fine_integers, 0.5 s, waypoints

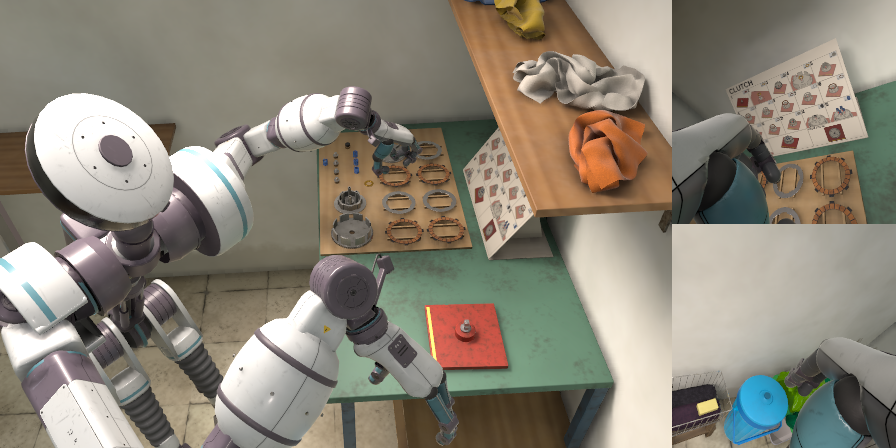R 687 100 458, 0 1 -100, 100 0 0, 119, tips 21 -14 152, 30 130 154, 6 130 155. L 185 724 291, 0 -1 -100, -36 -93 1, 26, tips 24 -26 133, 25 -90 135, 8 -55 93. Base. Camera 959 -336 1351, -50 52 -69, 75 66 -4
68687,10032,45756,-22161,-22205,-52,11900,2132,-1357,15192,2994,12958,15361,576,13027,15451,18524,72416,29096,30831,-5756,-8,2630,2386,-2554,13342,2471,-8992,13509,803,-5455,9298,0,0,0

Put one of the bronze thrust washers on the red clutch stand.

68659,10006,45795,-22167,-22210,-55,11900,2124,-1353,15192,2996,12954,15362,572,13022,15453,8107,78396,21265,31226,3408,-182,2601,2382,-2610,13312,2487,-8994,13488,804,-5492,9287,-14,18,0
